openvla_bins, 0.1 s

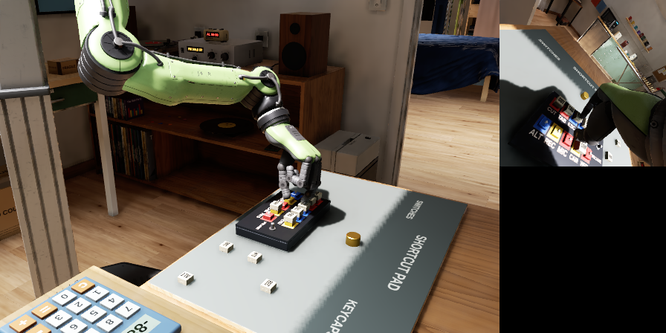R 91 56 874, -11 98 18, 83 19 -53, 13, tips 15 27 124, 15 65 124, 6 44 74, -10 40 66. Base. Camera 445, 0 -93 -37

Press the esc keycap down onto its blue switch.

127 122 124 126 129 126 36 128 128 128 128 128 129 128 128 128 128 128 128 128 128 128
